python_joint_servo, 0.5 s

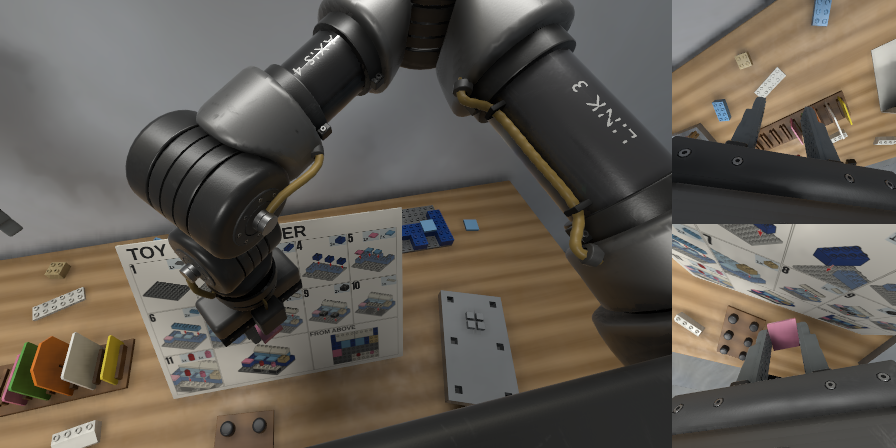R joints 110 -12 -99 121 -68 10 12, 311 47 198, 0 1 -100, 51 -86 0, 31. L joints 119 47 -125 87 -77 20 -94, 549 440 242, 0 0 -100, -66 -75 0, 42. Torso joints 716. Base. Head -12 52. Camera 125 -14 645, 60 -13 -79, -21 -98 0
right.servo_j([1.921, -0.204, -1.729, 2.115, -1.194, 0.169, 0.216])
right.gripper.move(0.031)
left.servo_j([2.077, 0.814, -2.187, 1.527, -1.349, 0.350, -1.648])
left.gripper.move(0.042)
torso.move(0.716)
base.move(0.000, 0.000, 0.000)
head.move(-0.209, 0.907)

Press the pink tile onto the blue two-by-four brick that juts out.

right.servo_j([2.169, 0.128, -1.678, 2.192, -1.187, 0.407, 0.134])
right.gripper.move(0.000)
left.servo_j([2.080, 0.816, -2.187, 1.530, -1.350, 0.350, -1.647])
